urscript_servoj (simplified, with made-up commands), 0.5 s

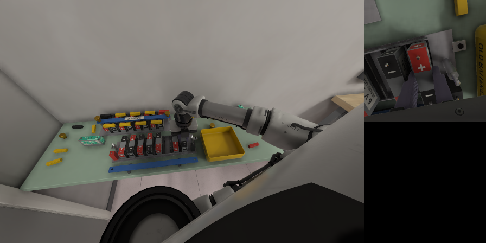R joints 102 104 -89 134 -79 81 52, 525 -194 47, -1 0 -100, -35 -94 0, 24. Torso joints 604. Base. Head -28 48. Camera 239 -37 543, 59 -31 -75, -47 -88 0
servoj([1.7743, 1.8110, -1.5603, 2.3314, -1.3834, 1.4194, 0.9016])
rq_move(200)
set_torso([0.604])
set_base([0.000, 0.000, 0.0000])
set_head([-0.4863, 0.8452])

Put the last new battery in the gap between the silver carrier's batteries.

servoj([1.7741, 1.8105, -1.5623, 2.3323, -1.3856, 1.4183, 0.9025])
rq_move(166)
set_base([0.000, 0.000, 0.0001])
